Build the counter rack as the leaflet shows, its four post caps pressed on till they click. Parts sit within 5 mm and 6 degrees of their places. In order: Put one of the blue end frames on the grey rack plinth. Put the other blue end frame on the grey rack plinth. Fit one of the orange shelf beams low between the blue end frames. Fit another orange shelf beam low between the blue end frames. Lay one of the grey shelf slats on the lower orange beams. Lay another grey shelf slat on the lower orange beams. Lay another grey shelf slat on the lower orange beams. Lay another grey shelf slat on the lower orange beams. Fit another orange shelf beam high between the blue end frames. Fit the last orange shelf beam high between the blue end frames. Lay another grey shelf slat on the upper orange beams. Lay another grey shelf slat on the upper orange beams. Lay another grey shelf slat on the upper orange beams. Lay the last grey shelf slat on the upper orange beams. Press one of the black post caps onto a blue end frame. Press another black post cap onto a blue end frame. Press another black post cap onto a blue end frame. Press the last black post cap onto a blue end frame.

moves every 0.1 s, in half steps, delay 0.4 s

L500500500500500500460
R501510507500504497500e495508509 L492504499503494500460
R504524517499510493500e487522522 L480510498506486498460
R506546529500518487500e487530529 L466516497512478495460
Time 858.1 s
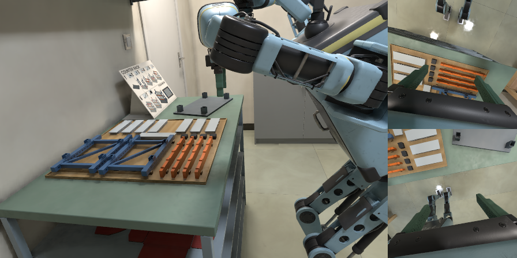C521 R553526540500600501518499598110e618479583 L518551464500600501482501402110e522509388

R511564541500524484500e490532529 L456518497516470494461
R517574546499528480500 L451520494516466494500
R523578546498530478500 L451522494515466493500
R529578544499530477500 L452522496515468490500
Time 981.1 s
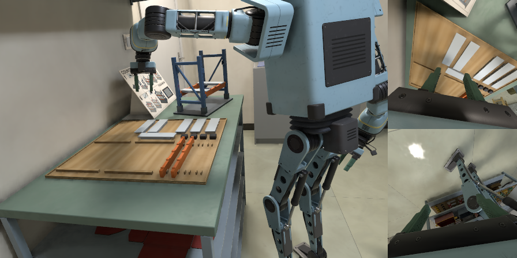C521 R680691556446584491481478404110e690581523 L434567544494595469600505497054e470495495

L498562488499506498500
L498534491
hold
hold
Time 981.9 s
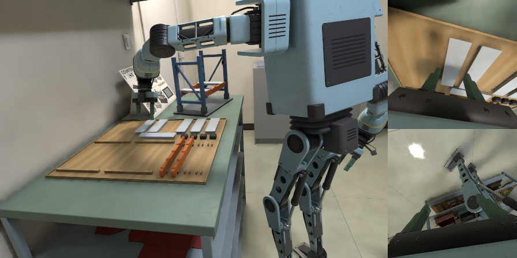C521 R680691556446584491481478404110e690580523 L432595540493594466598499479054e470507501

L498518494e499518493
L496520493
L498520491
L499518496
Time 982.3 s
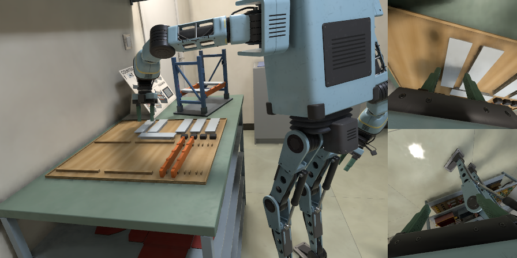C521 R680691556446584491481478404110e690581523 L432597540493594466597499478054e470508501

L499518496
L500510497
hold
hold
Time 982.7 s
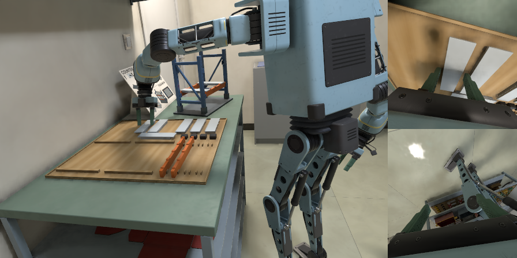C521 R680691556446584491481478404110e690581523 L431601538493594466598499478054e470511500

L500500500500500500460
L500500500500500500460
L500500500500500500460
L500500500500500500490
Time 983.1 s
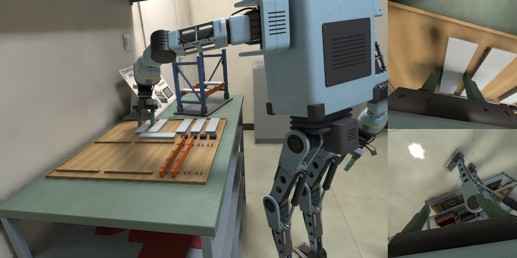C521 R680691556446584491481478404110e690581523 L431602538493594466597499478054e471512500

L500500500500500500490
L500500500500500500490
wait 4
L500474500
L500446500
L500420500503492500500
L502406499503484500500
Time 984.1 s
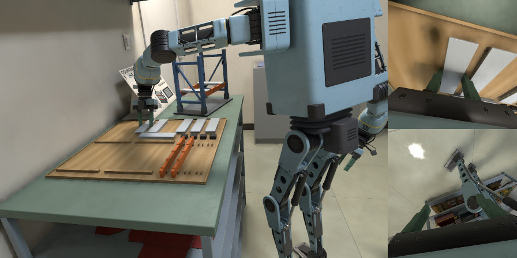C521 R680691556446584491481478404110e690581523 L431602538493594466597499478043e471512500

L503394500503482500500
L503390500503480500500
L502390499502480499500
L501390502502480499500e504458486
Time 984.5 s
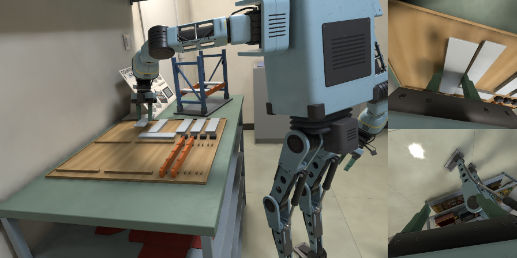C521 R680691556446584491481478404110e690581523 L431592538493594467598500480043e469507496

L503392503501480502500
L508390506501480502500
L517394514502478499500
L526398525502478499500
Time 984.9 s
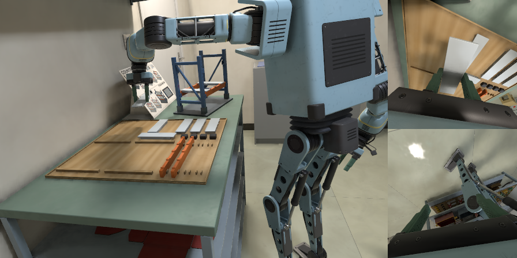C521 R680691556446584491481478404110e690581523 L432569538498595469600500494043e469498489

L541410539500480500500
L552422553500480500500
L564442564500480500500e514466545
L572460573502480499500e517468548
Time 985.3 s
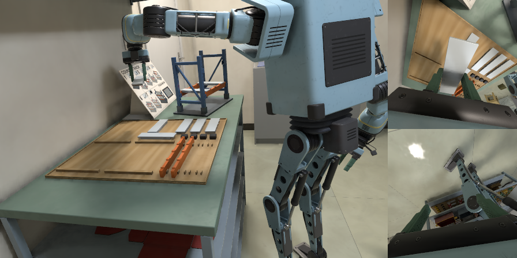C521 R680691556446584491481478404110e690580523 L434542540503596472599500513043e470488490

L577478576502480499500e518472553
L578492578502478499500e521476556
L577496579502478499500
L578498581502480499500
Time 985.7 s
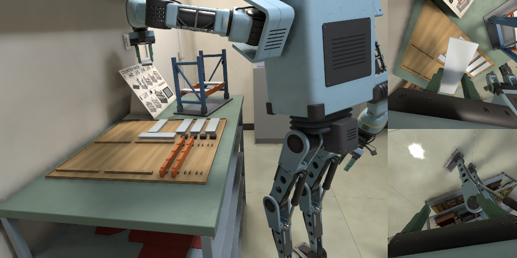C521 R680691556446584491481478404110e690580523 L446527552507596473596500527043e473481499

L579502580499480498500
L579500580499480498500
L579500580502480499500
L579502580502480499500
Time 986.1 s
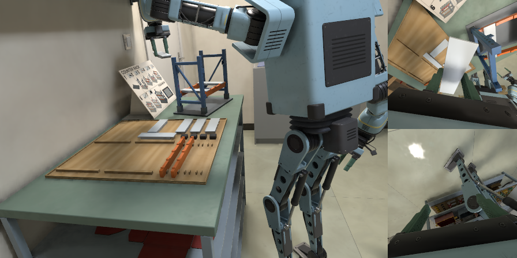C521 R680691556446584491481478404110e690580523 L463525570512596475590499543043e478478512

L578504578502480499500e544498568
L578510578499480498500e551502570
L574524576499478498500e552514569
L572540573499480498500
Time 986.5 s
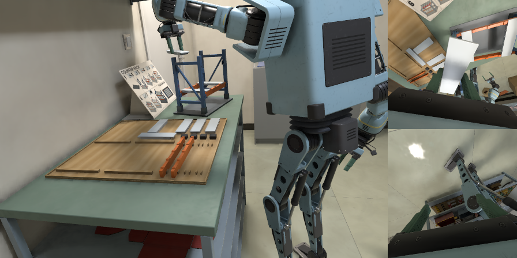C521 R680691556446584491481478404110e690580523 L478525585516596476584499554043e483478523

L561560564500480497500
L551580551499480498500
L536594537499480498500
L523600525499480498500
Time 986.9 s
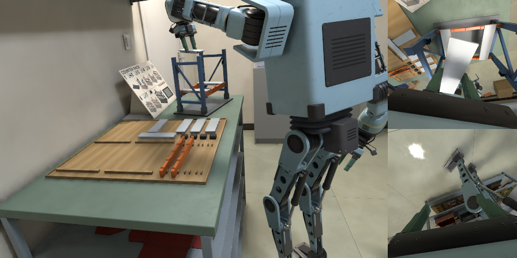C521 R681691556446584491481478404110e690581523 L495528603521595478574499567043e494479539

L512606514499478498500
L505606506499480498500
L501590502500486497500
L500568503
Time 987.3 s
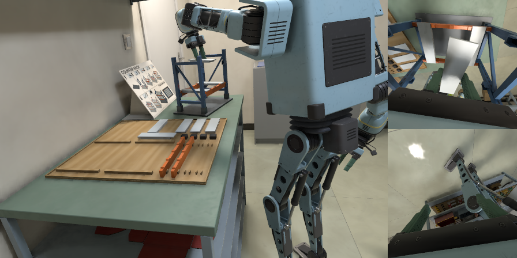C521 R680691556446584491481478404110e690580523 L506544614525595481563499577043e502489549

L498536501500498500500
hold
hold
hold
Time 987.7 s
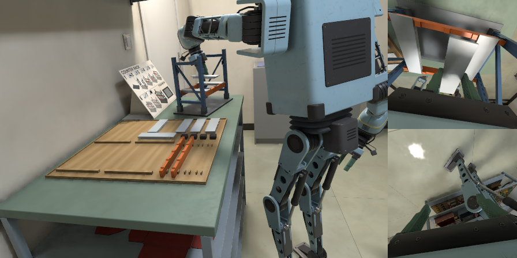C521 R680691556446584491481478404110e690580523 L508568616530594484551499586043e502503551

L500506500
L500510500
L499512498
L499510498
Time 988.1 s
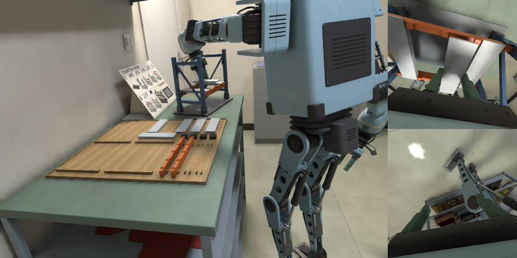C521 R680691556446584491481478404110e690580523 L508571616529594484551499586043e503504551

L499514498
L498516501
L498518501
L501516502
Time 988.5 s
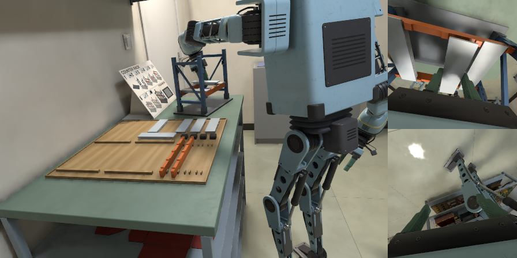C521 R680691556446584491481478404110e690580523 L508573616529594483551499586043e503505551

hold
hold
L500500500498498501500
hold
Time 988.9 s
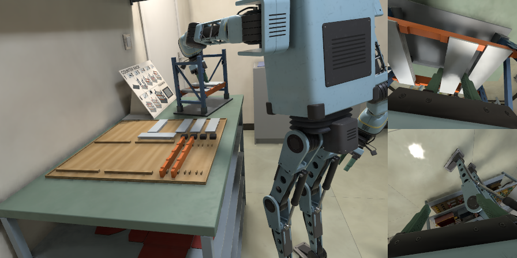C521 R680691556446584491481478404110e690580523 L507577616529594483551499586043e504507552

L500500500500500500500
L500502500500500500510
L500500500500500500506
L500500500
